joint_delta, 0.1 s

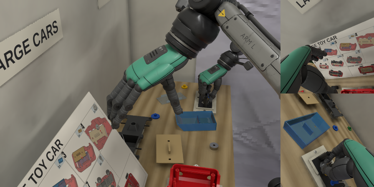R joints -32 10 64 118 70 -80 -54, 193 -513 34, 4 0 -100, 99 15 4, 0, tips 16 40 124, 16 60 126, 7 44 68, -10 41 60, -21 40 54. L joints 100 22 -74 99 61 -97 71, 510 -10 339, 0 0 -100, -100 0 0, 96, tips 15 12 123, 21 -106 124, 4 -106 125, -13 -107 122, -28 -104 102. Torso joints 282. Base. Camera 585 465 654, -12 -86 -50, -99 15 -3

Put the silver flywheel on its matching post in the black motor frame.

Rt500501500i500499499m500500500r500500501l500500500 B500500500
